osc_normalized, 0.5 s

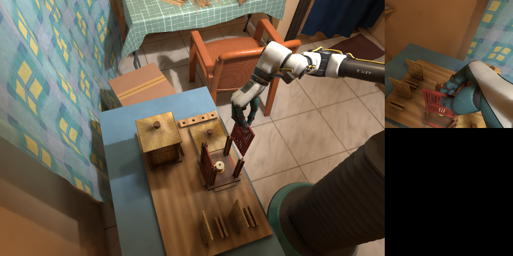R 489 -360 395, 5 43 -90, 99 -11 0, 1, tips 15 37 125, 25 52 126, 7 53 126, -10 42 57, -22 41 52. Base. Camera 844 -23 1100, -23 -47 -85, -91 42 1

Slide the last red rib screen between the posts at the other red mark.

[0.002, -0.025, -0.055, 0.000, 0.000, 0.000, 1.00, 0.000, 0.000, 0.000, 0.000, 0.000, 0.000, -0.003, -0.005, -0.007, 0.000, 0.000, 0.000, 0.000, 0.000, 0.000, 0.000, 0.000, 0.000]
